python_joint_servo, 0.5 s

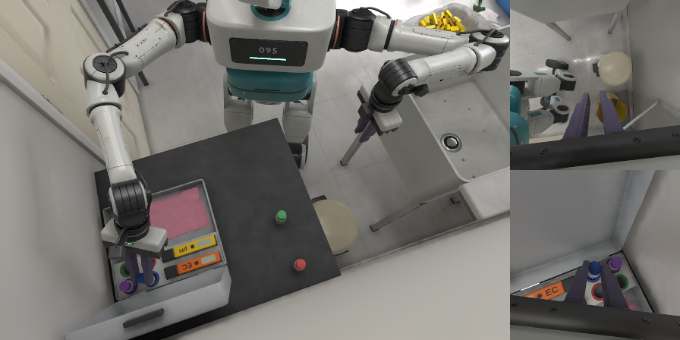R joints 111 26 -115 57 -87 62 39, 736 -263 103, 54 -7 -84, -12 -99 1, 23. L joints 118 73 -91 133 -66 103 -5, 298 284 94, 0 0 -100, 92 39 0, 20. Torso joints 264. Base. Camera 751 29 921, -36 -5 -93, -8 100 -2
right.servo_j([1.934, 0.458, -1.999, 0.996, -1.512, 1.074, 0.681])
right.gripper.move(0.023)
left.servo_j([2.056, 1.277, -1.594, 2.317, -1.160, 1.796, -0.083])
left.gripper.move(0.020)
torso.move(0.264)
base.move(0.000, 0.000, 0.000)

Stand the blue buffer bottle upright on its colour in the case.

right.servo_j([1.919, 0.476, -2.008, 1.035, -1.532, 1.048, 0.707])
right.gripper.move(0.017)
left.servo_j([2.056, 1.278, -1.594, 2.317, -1.160, 1.796, -0.083])
